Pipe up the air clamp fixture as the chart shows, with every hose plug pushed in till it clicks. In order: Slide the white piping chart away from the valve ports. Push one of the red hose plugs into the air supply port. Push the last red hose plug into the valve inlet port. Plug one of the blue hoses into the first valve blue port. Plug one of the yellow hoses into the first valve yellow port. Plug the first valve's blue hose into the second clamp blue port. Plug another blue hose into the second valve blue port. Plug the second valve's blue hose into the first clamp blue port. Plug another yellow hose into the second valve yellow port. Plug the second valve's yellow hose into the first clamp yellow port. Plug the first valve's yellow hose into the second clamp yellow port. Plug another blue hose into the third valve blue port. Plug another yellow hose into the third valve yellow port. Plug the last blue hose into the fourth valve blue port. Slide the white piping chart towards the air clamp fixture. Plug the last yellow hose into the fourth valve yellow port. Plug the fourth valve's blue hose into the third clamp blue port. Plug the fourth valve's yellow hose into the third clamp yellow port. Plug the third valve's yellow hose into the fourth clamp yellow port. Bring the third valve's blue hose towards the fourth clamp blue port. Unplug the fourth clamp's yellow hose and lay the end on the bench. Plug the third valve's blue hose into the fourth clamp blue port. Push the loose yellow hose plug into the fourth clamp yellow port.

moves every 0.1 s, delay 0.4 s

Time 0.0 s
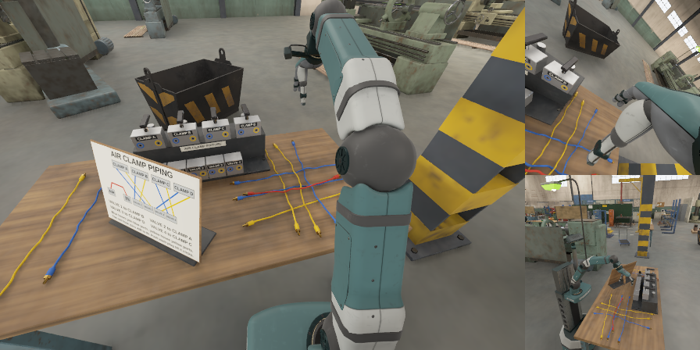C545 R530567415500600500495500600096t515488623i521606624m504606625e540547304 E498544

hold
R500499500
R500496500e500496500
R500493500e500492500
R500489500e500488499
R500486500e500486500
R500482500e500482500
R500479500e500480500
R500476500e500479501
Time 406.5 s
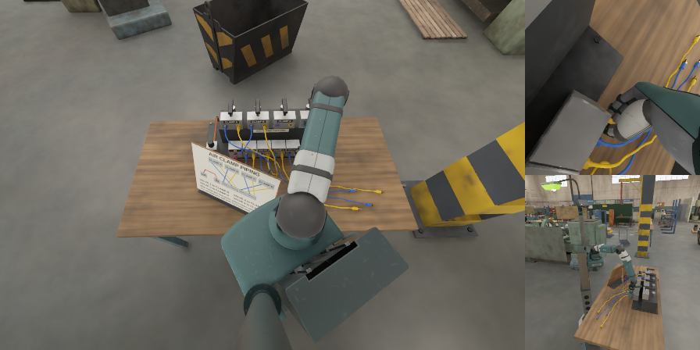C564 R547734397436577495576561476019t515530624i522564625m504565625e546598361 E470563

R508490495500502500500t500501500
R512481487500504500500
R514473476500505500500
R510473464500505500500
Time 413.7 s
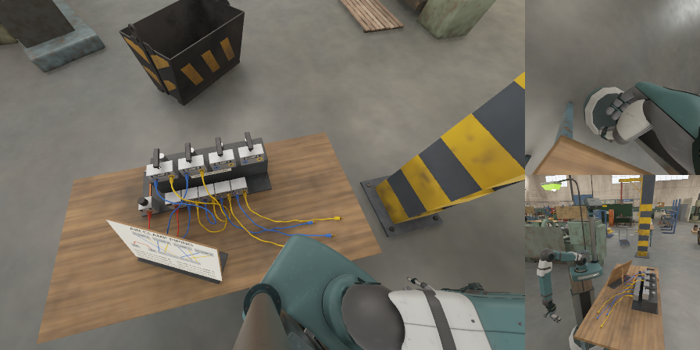C564 R644720224484577562490561421026t515526624i521567625m504567625e630576217 E543563

hold
hold
hold
hold
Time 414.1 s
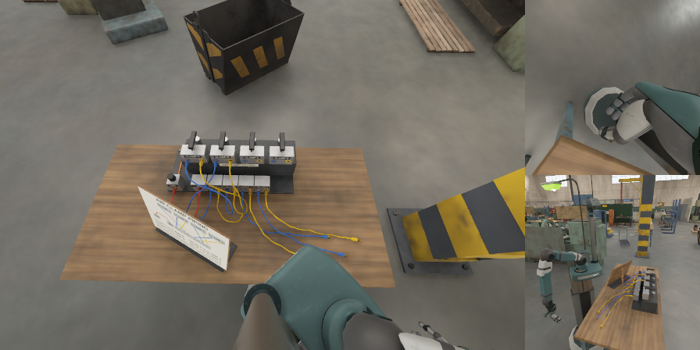C564 R642720205493577563479561424026t515526624i521567625m504567625e626576199 E551563

R494500508499503502500t500499500i500501500m500501500
R487501517499506504500
R478501529497509506500
R471501538495511508500
R467502545493512510500
R464502548491511511500
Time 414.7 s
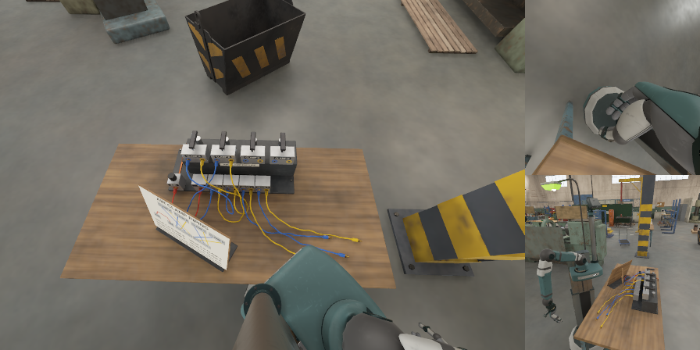C564 R640720207493577563476560424027t515526624i521568625m504568625e627575202 E551563

R462502550489508510500
R462502550487505509500
R462502551485502507500
R463501550484500506500
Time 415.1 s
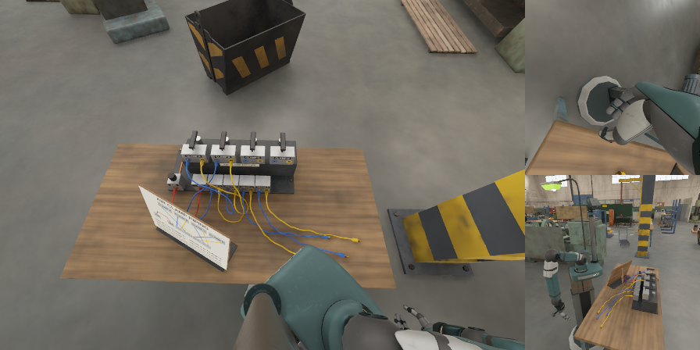C564 R628721223494581558457550425028t515525624i521568625m504568625e628575219 E551563

R463501550482497504500
R464502550482495501500
R465505549482494498500
R467509545483495496500
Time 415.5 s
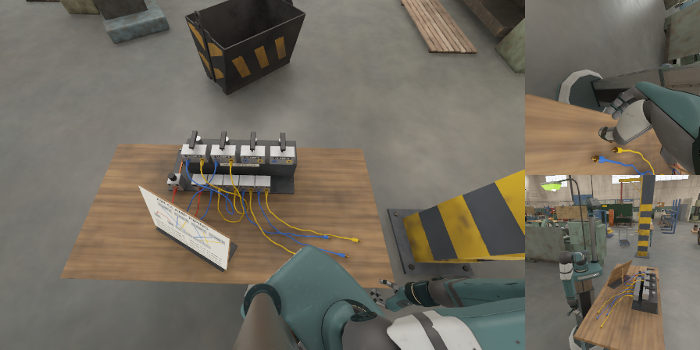C564 R611722244488591541447529420028t515525624i521568625m504568625e622577249 E551563

R476518533487496496500
R486525519493498497500
R496525508497499499500
R501519502
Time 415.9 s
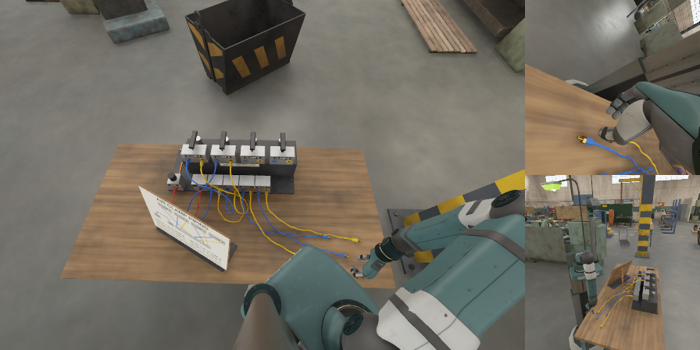C564 R595724263487598514453506412028t515525624i521568625m504568625e603583279 E551563

R502511500
hold
hold
hold
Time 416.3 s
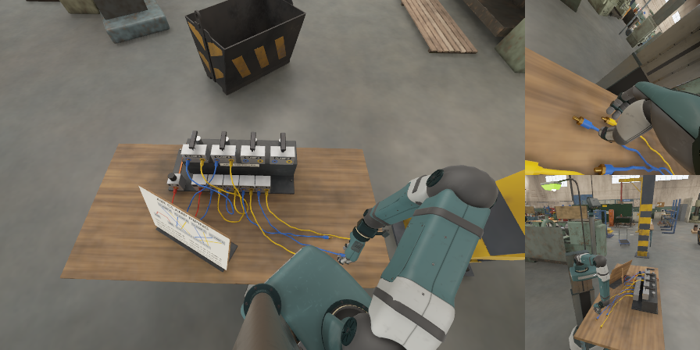C564 R590734271491600503456498410028t515525624i521568625m504568625e597594287 E551563

R502507499500501500500
R504514499500502500500
R505519500
R505521500500501500500
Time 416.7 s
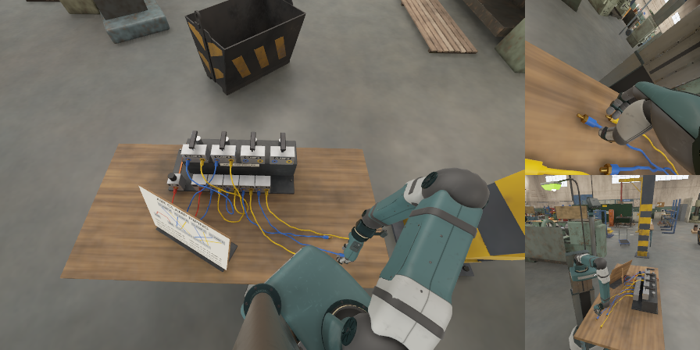C564 R590735271491599503456499410028t515525624i521568625m504568625e598595287 E551563

R503519500
R501514500
R500507500
hold
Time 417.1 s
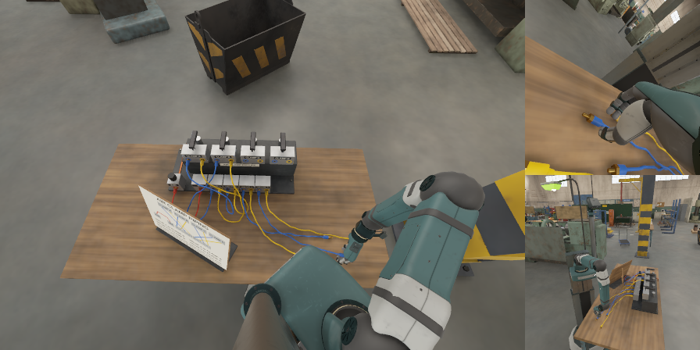C564 R591741271490599503454499411028t515525624i521568625m504568625e600602287 E551563

hold
R500503499500500500500t500504500i500496500m500495500
hold
hold
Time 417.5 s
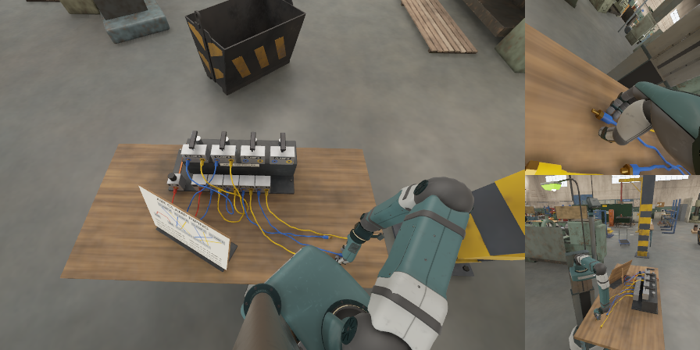C564 R592745271491599503453499412028t515525624i521568625m504568625e601605287 E551563

R501503500t500505500i500495500m500495500
Ri500495500m500495500
Rt500504500i500495500
Rt500504500i500493500m500495500
Rt500504500m500495500
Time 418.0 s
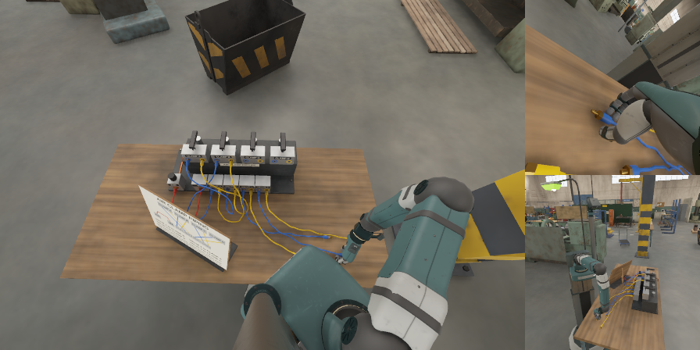C564 R592745270491599503453498412023t515527624i521566625m504563625e601605287 E551563

Rt500499500i500492499m499500500
Rt500499500i500490499m500501500
hold
Ri500492499
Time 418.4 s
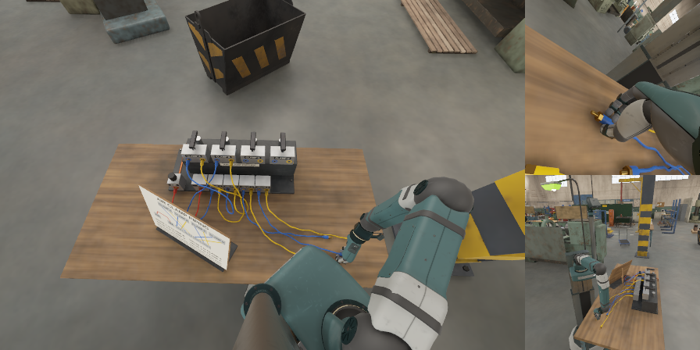C564 R592745270490599503453498412015t515532624i521564626m504558626e601605288 E551563

Rt500505499i499494498m500498499
Rt501514496i499489496m500495498
Rt502522492i498484493m500492496
Rt503524491i499481492m500492496
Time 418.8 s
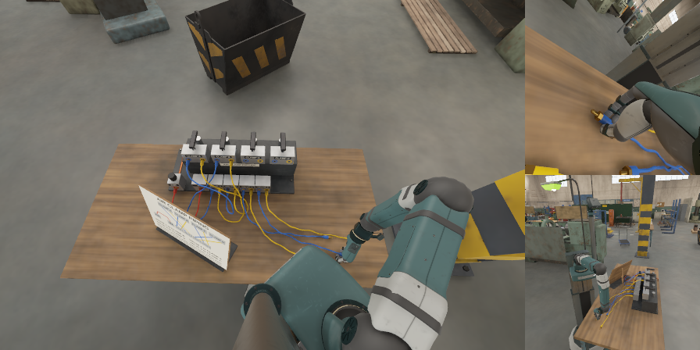C564 R592745270490599502453498412013t515531625i522559627m504559626e601605288 E551563

R501498501
R501488501m501493497
R495474502503496500500
R486460506505489501500t503523491m501492497
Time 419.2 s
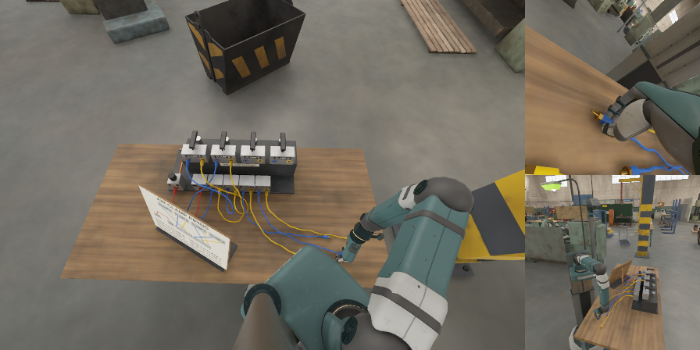C564 R592745270490599503453498412009t514533624i521558626m504557625e601605288 E551563

R474456511508480503500
R465459515510473504500
R461464516511469505500
R461465517511467506500
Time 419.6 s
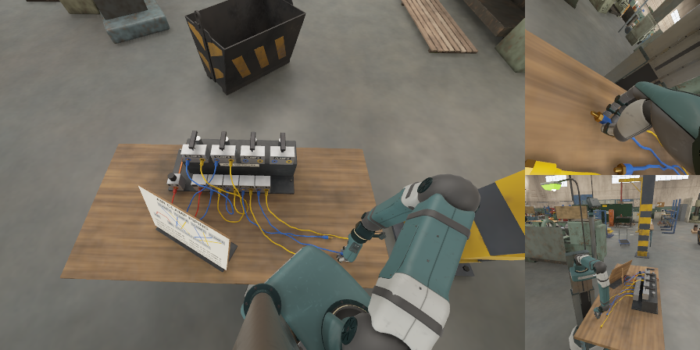C564 R590737271490599505457501410008t514533624i524556626m505557625e597594288 E551563

R461465517510467506500
R462466517510467506500
R461466518510467507500
R461466520509467507500
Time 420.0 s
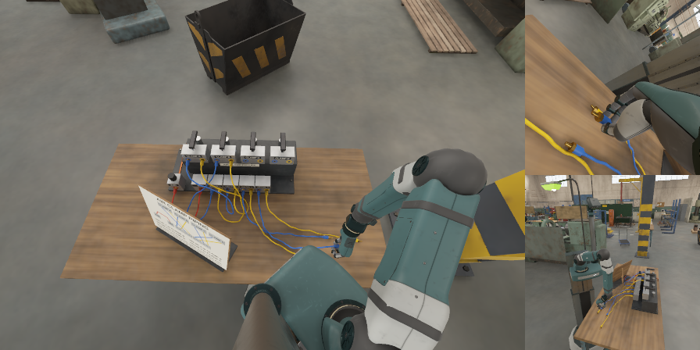C564 R575721277481597514494513401008t514534624i524556626m505557625e577575290 E551563

R459471523508468506500
R455479528506469506500
R452487534505472505500
R450493538504476504500
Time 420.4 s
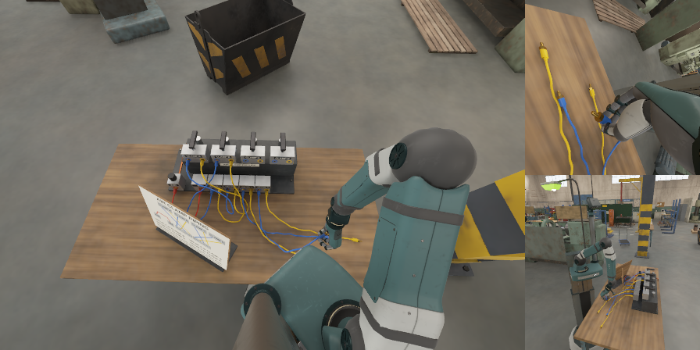C564 R557706285465593515539528412008t514534624i524556626m505557625e557560284 E551563

R450497539504479503500
R451498539504481503500
R451498539503483503500
R451499539503484503500
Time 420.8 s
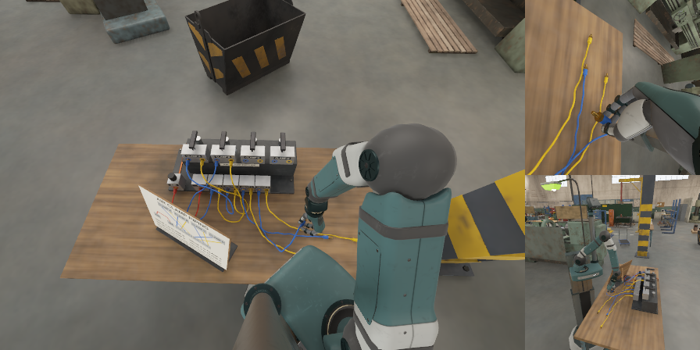C564 R535698297455589505569538439008t514534624i524556626m505557625e540556280 E551563

R450499539504485503500
R450499539504486503500
R450498539503487503500
R451499538503488503500
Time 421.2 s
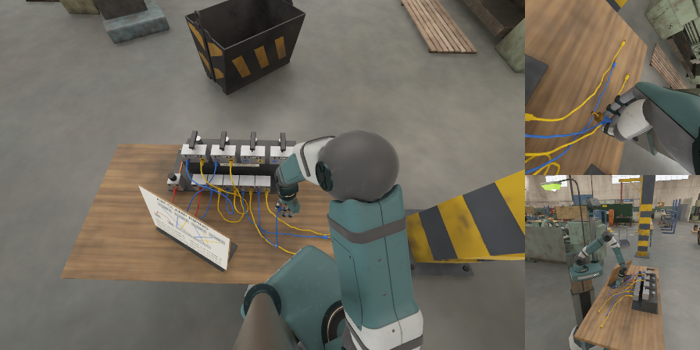C564 R513697312451587495581543461008t514534624i524556626m505557625e527561281 E551563

R460504535503491503500
R474514532
R488519526502499501500
R498518519501501501500
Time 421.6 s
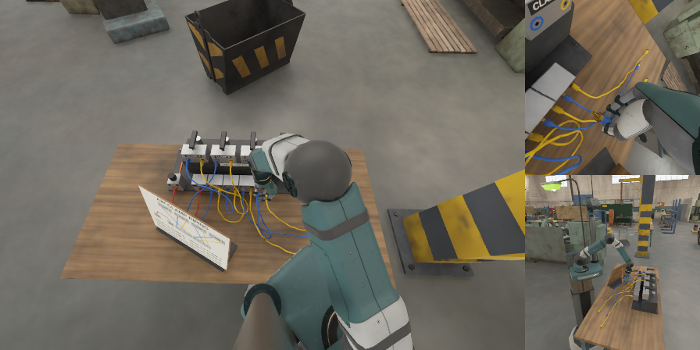C564 R490696327449585488585548480008t514533624i524556626m505557625e517571284 E551563

R502512511
R502506504
hold
hold
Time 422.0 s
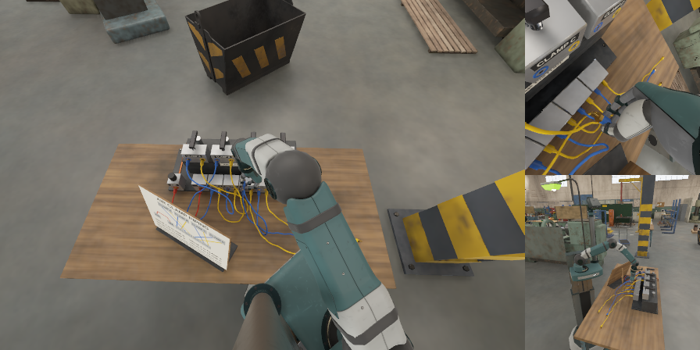C564 R480701338448585487585550487008t514533624i524556626m505557625e514583288 E551563

hold
R510500498500502500500
R521500496499503500500
R536499494498505499500
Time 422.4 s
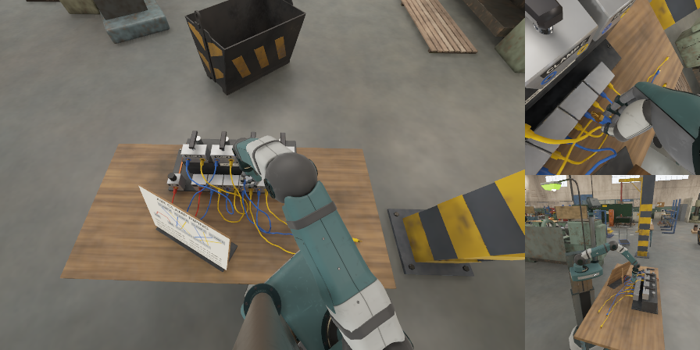C564 R480704340448584488585550486008t514533624i524556626m505557625e514585289 E551563

R547499491497507499500
R556500490497510499500
R560500488496511499500
R561500488496511499500
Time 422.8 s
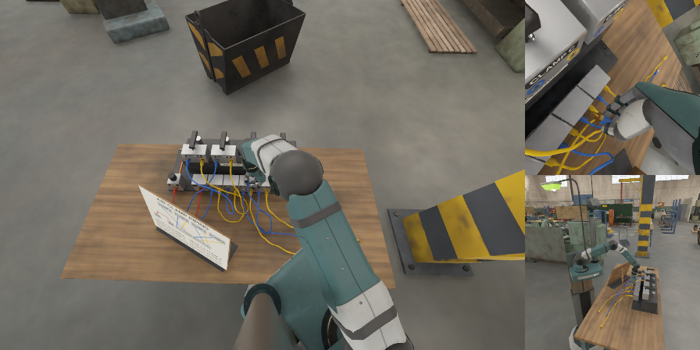C564 R491703339448585489585550481008t514533624i524556626m505557625e518582290 E551563

R561500488496512499500
R561500488496513499500
R560500487496513500500
R559500487496514500500
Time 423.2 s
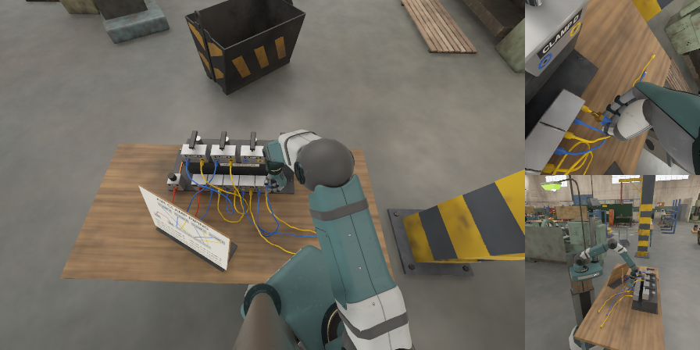C564 R513704335448585492582548467008t514534624i524556626m505557625e531575292 E551563

R559500488496514500500
R559500488496515500500
R559500488496515501500
R559500488496515501500
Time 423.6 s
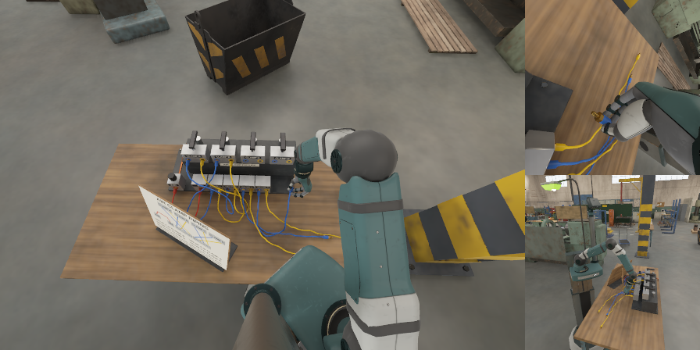C564 R539704331447585498574545450008t514534624i524556626m505557625e547572293 E551563

R559500489496515501500
R557500489496515501500
R554500490496514501500
R546500492497512501500
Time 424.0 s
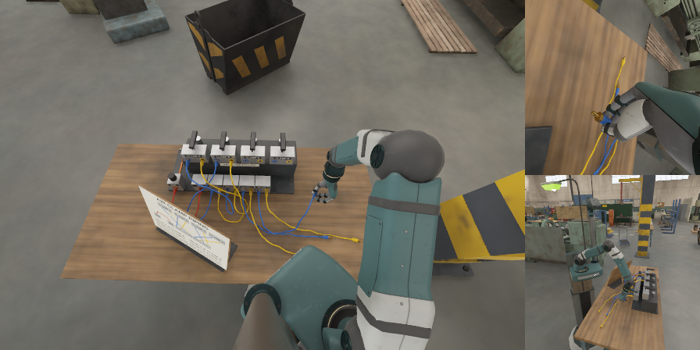C564 R565703326446584505561543433008t514534624i524556626m505557625e565572292 E551563

R537501494498509501500
R526500496499507501500
R517500497499505500500
R508500499
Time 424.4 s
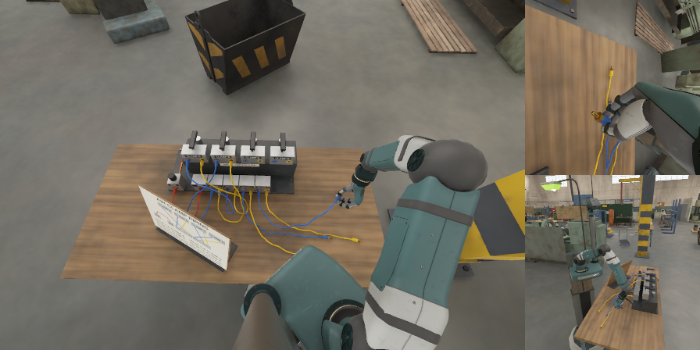C564 R591704322446583512543540419008t514534624i524556626m505557625e581575289 E551563

R502500500
hold
hold
hold
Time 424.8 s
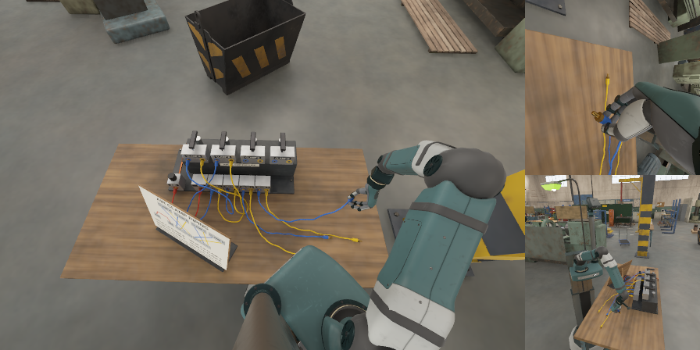C564 R597704321446583514538539416008t514534624i524556626m505557625e587577287 E551563

R500500500
hold
hold
hold
hold
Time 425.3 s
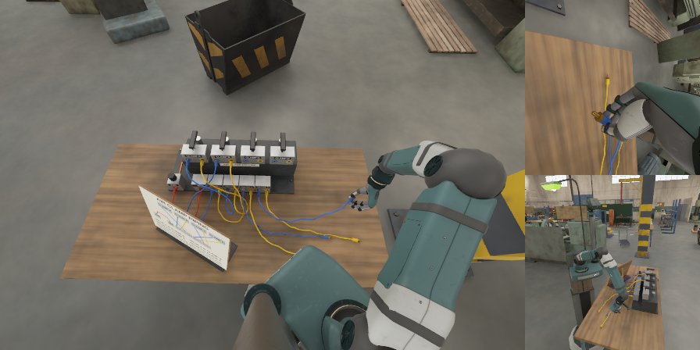C564 R597704321446583514539539417008t514534624i524556626m505556625e587577287 E551563

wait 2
B498500502
B492500511
B481500525
B469499541
R496498499 B458498553
B450497564
R498499500 B445497570
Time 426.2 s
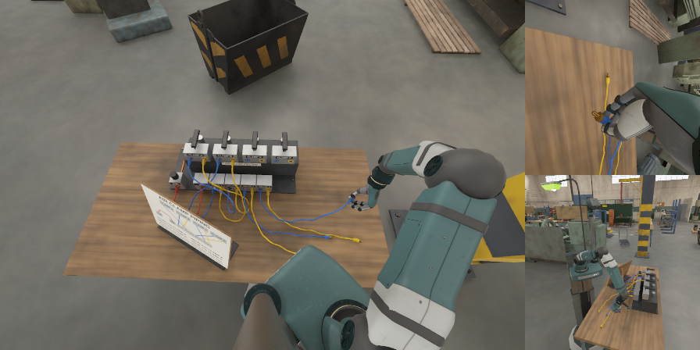C564 R597704321446583514538539416008t514534624i524556626m505556625e588577287 E551563

B442496574
R499500499 B441496575
B442496573
B447497566
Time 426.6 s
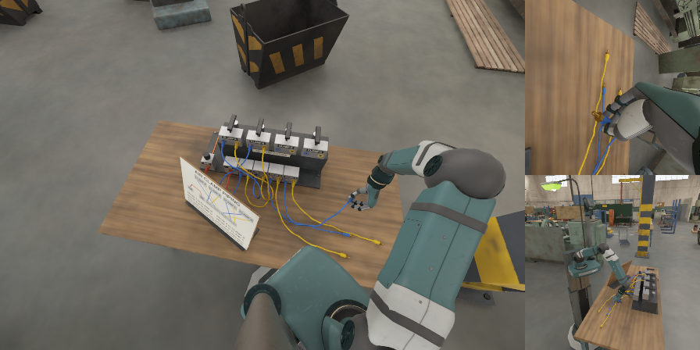C564 R597704321446583514539539417008t514534624i524556626m505556625e586577287 E551563

B454497558
B463498547
R503500500 B474499533
B486499516
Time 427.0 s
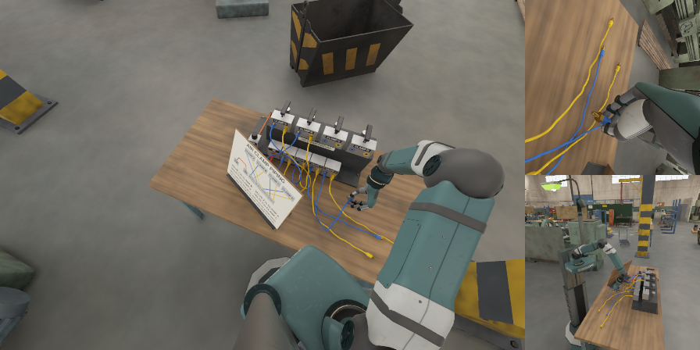C564 R597703322447583514539539417008t514534624i524556626m505556625e587577287 E551563

R505501500500500501500 B498500508
B512500509
R503501500 B527500518
B540500527
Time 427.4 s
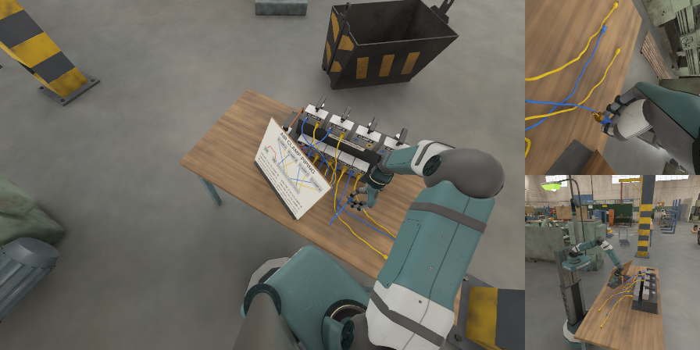C564 R597703322447583514539539417008t514534624i524556626m505556625e587577288 E551563

R501501502 B551501536
B559502542
B563502545
B564502543
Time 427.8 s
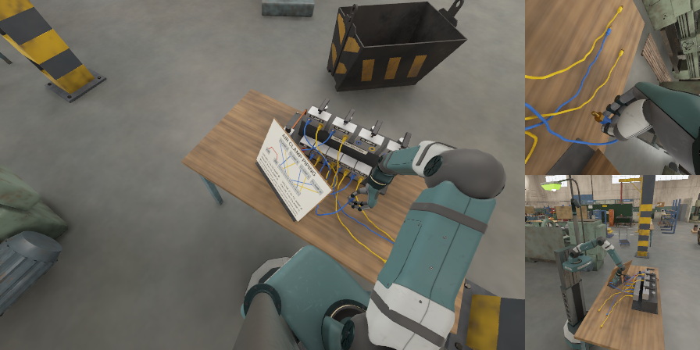C564 R598703321446583514539539417008t514534624i524556626m505556625e587577288 E551563

B562502542
B557502539
B548502533
B537501525
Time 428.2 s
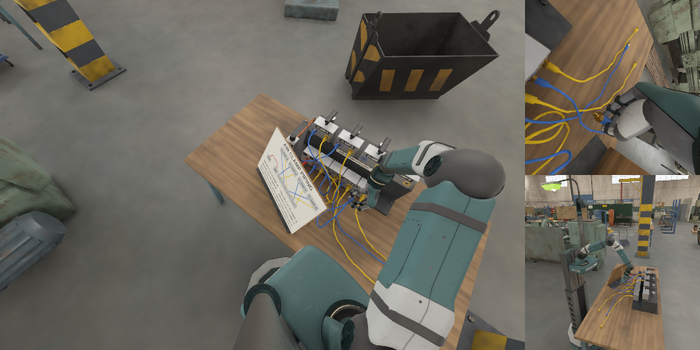C564 R597704321446583514539539417008t514534624i524556626m505556625e587577287 E551563

B523501515
hold
hold
hold
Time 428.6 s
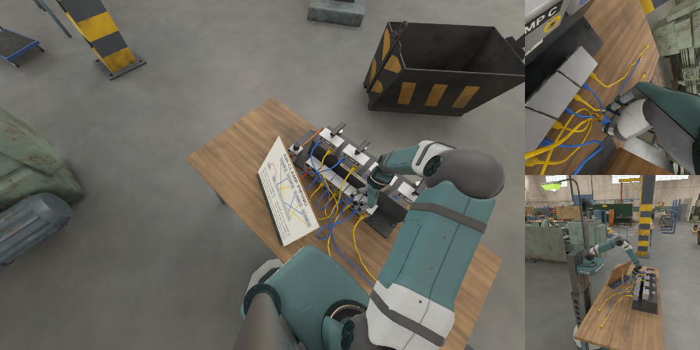C564 R597704321446583514539539417008t514534624i524556626m505556625e586577286 E551563

R501499499
hold
hold
hold
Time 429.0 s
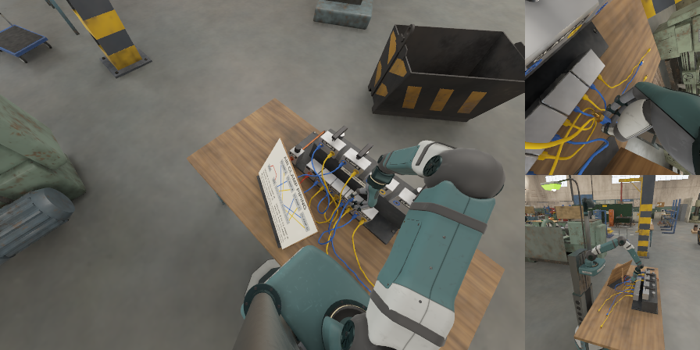C564 R597703321446583514539539417008t514534624i524556626m505556625e587577288 E551563

hold
hold
hold
E497500
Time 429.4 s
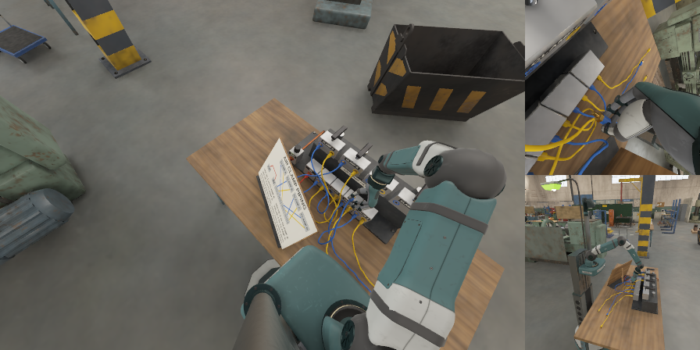C564 R597703321446583514539539417008t514534624i524556626m505556625e587577287 E551563

E480500
E450500
E415500
E386500
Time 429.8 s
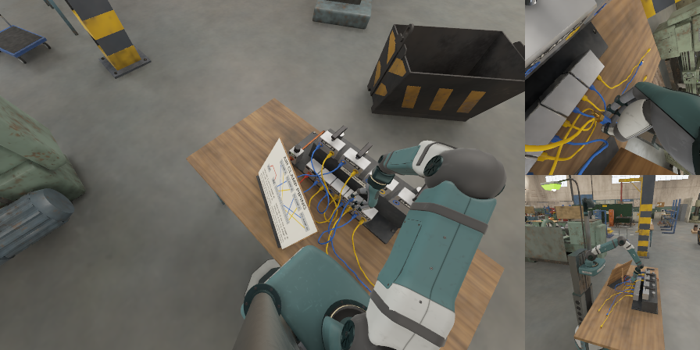C564 R597703321446583514539539417008t514534624i524556626m505556625e587577287 E551563

E370500
E371500
E389500
E422500
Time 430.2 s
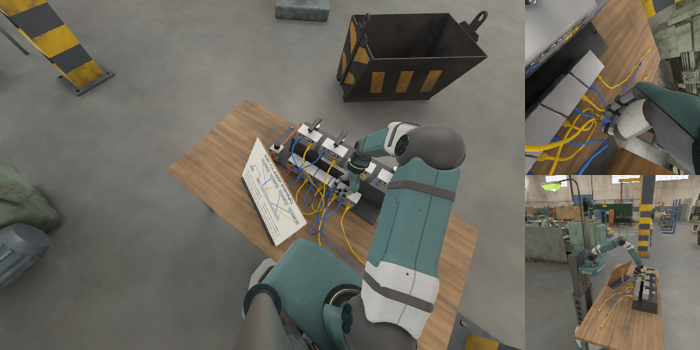C564 R569704344444583499560539431008t514534624i524556626m505556625e568577309 E535563

hold
hold
hold
hold
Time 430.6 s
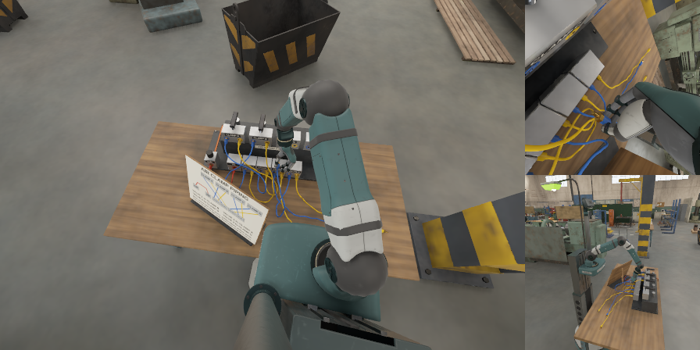C564 R507704363452583473586539467008t514534624i524556626m505556625e524577331 E507563

hold
hold
hold
R501495507
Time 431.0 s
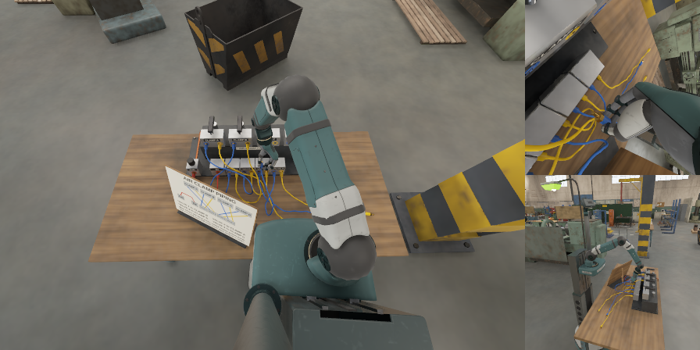C564 R499704363454583470588539473008t514534624i524556626m505556625e517577332 E503563

R501490516500500501500
R502486527
R502486533500500502500
R502497533
R501510527500501501500
R501515519
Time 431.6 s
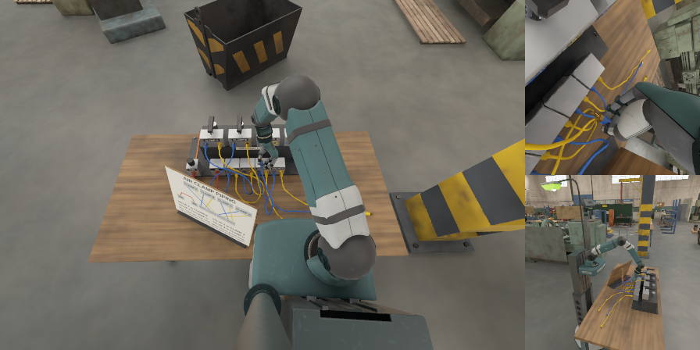C564 R499701368453583469588540473008t514534624i524556626m505556625e519578333 E503563

R501513513
R501507506
hold
R500500500
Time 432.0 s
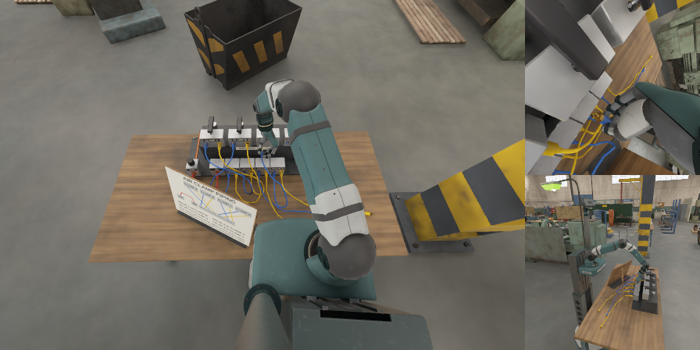C564 R499701380452582469587541472008t514534624i524556626m505556625e520587337 E503563

hold
hold
hold
hold
